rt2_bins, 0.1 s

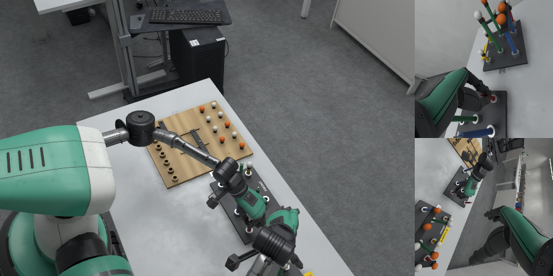R 540 -309 329, 46 -27 -84, 31 94 -13, 96, tips 15 -12 123, 21 106 124, 4 106 125, -13 107 122, -28 104 102. L 564 -123 70, 1 -3 -100, -49 87 -3, 1, tips 15 -37 124, 24 -50 126, 6 -57 125, -10 -43 56, -22 -42 51. Base. Camera 180 -571 1211, 29 56 -78, 89 -45 1

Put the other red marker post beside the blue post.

0 128 128 128 128 128 128 0 128 128 128 128 128 128 128 128 128 128 128 128 128 128 128 128 128 128 128 128 128 247 128 129 128 128 127 128 128 127 128 128 128 128 128 128 128 128 128 128
